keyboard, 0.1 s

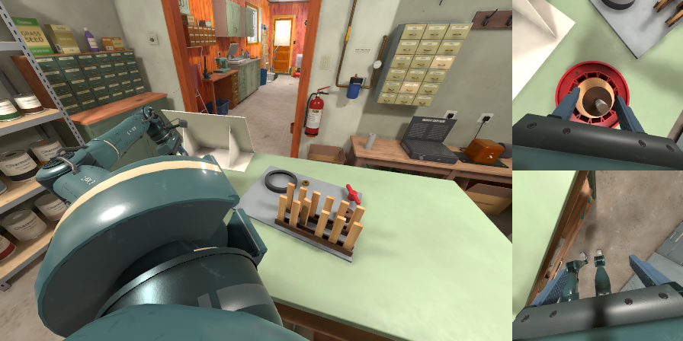R 389 309 -80, 0 100 0, 46 0 -89, 110. L -266 396 599, 43 90 6, 15 0 -99, 63. Base. Head 63 35. Camera 1388, 0 58 81, 100 0 0

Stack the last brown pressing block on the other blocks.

L> a2 r2 s1
